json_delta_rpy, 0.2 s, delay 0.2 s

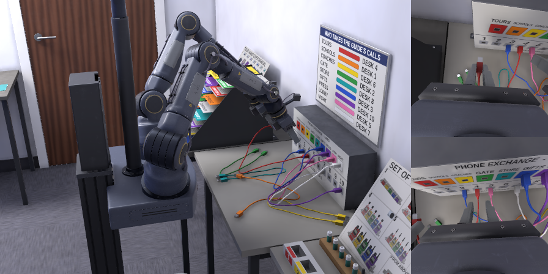R 591 69 154, 51 -1 -86, 0 -100 1, 28. L 556 224 157, 50 0 -87, 1 -100 1, 14. Base. Camera -91 -1559 938, 18 90 -40, 98 -21 -3

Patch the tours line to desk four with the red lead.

{"right": {"position": {"x": -13.7, "y": -23.8, "z": 10.9}, "rotation": {"roll": 0.2, "pitch": 0.2, "yaw": 0.1}}, "left": {"position": {"x": 18.0, "y": -8.3, "z": -1.9}, "grip": 0.00}}
